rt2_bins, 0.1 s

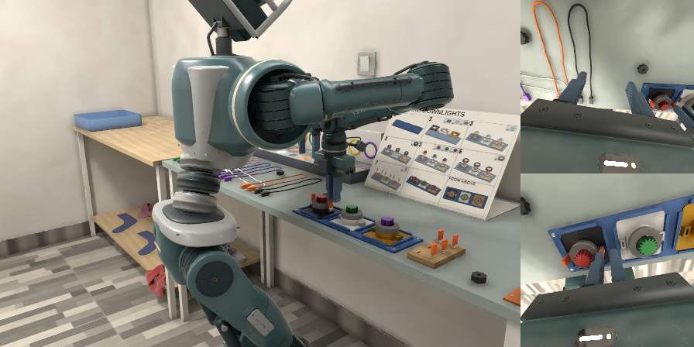R 305 -54 63, 1 2 -100, 19 -98 -1, 12. L 379 197 131, -1 0 -100, 1 -100 0, 70. Base. Camera -372 -1037 456, 41 87 -26, 90 -43 -3

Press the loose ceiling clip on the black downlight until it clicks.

0 128 128 135 128 128 128 225 128 128 128 128 128 128 93 128 128 128
